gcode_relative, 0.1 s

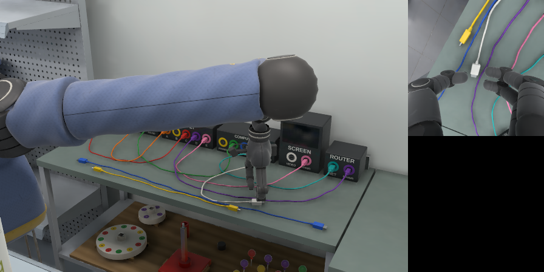R 673 -452 38, 1 0 -100, 71 70 1, 31, tips 0 -27 158, 15 26 160, -15 26 160. Base. Camera -396 -1181 824, 68 60 -42, 65 -76 -2

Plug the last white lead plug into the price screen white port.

G91 G1 X-3.2 Y3.2 Z-5.8 A0.0 B0.0 C-2.0 S31.1
